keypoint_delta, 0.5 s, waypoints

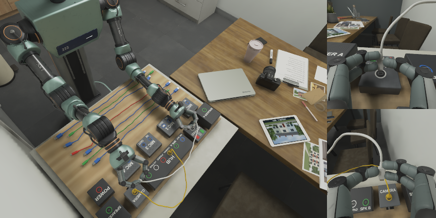R -17 768 177, 62 43 -65, -72 0 -69, 6, tips 0 -12 129, 12 9 129, -12 12 130. L 232 935 498, 75 11 -65, -65 0 -76, 6, tips 0 11 130, 12 -10 130, -12 -13 130. Base. Camera 1006, 7 84 53, 100 -8 0

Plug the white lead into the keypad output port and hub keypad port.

R500500500496500496505500504t500510493i500492496m500490495 L500512499503500504496500495t500487491i500511494m500511494 B500500500
